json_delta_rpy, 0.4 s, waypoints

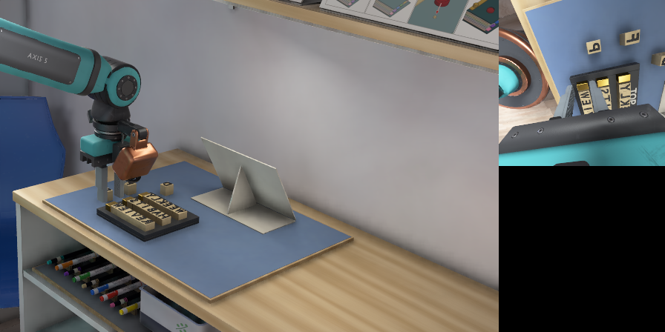R 546 -4 835, 0 0 -100, 100 -3 0, 29. Camera -392 -1174 1490, 70 61 -36, 68 -73 7

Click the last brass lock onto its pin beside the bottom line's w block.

{"arm": {"position": {"x": 0.0, "y": 0.0, "z": 98.1}, "grip": 0.64}}
